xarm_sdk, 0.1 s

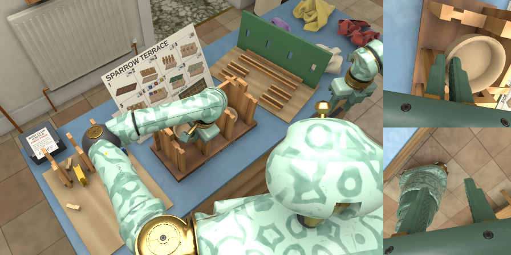R 415 -322 264, 1 0 -100, -1 -100 0, 44. L 415 132 198, 16 17 -97, 84 50 22, 7. Base. Camera -79 210 1005, 55 -8 -83, -14 -99 0
right.set_servo_cartesian([414.6, -322.2, 264.4, 179.9, -0.3, -0.4])
right.set_gripper_position(340)
left.set_servo_cartesian([414.9, 131.8, 197.9, 167.0, -4.0, 121.5])
left.set_gripper_position(54)
base.move(0.0, 0.0, 0.0)

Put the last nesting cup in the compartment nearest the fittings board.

right.set_servo_cartesian([414.7, -322.3, 264.4, 179.9, -0.4, -0.5])
left.set_servo_cartesian([423.2, 137.7, 165.5, 166.9, -3.9, 121.5])
left.set_gripper_position(0)
base.move(0.0, 0.1, 0.0)
